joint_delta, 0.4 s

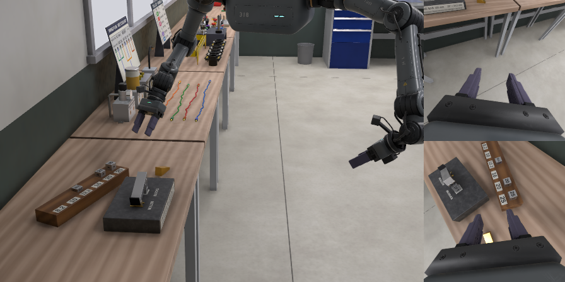R joints -37 28 3 120 -2 -45 -142, 369 -381 181, 64 -15 -75, -23 -97 0, 52. L joints 82 50 -148 59 -15 72 -164, 417 417 201, -26 -72 -64, -94 35 0, 56. Torso joints 695. Base. Camera 2002 509 871, -87 -32 -37, -35 94 0

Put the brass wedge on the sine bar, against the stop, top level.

R464464415410614699380500 L499500501499498500499500 B500500500
